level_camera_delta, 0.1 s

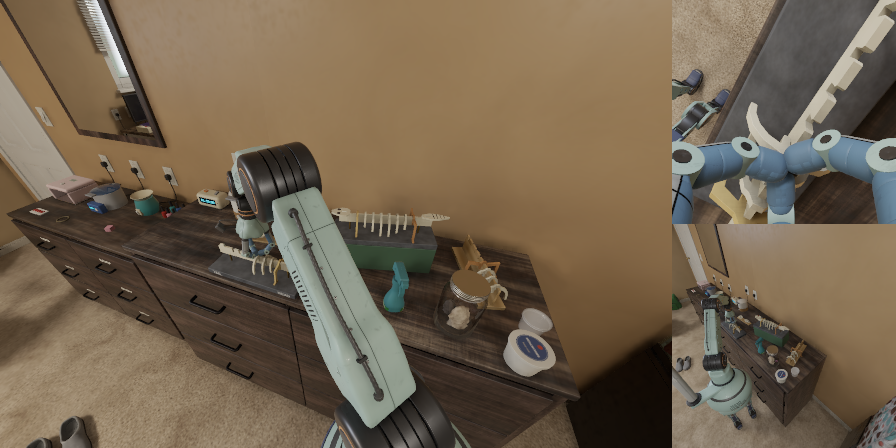R -255 556 596, -2 100 -7, 35 7 94, 2, tips 0 -6 130, 10 3 132, -10 3 133. Base. Head -64 36. Camera 1580, 0 59 81, 100 0 0

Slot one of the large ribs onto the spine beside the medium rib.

R500509500500500500498t500504498i488497492m512497491 B500500500
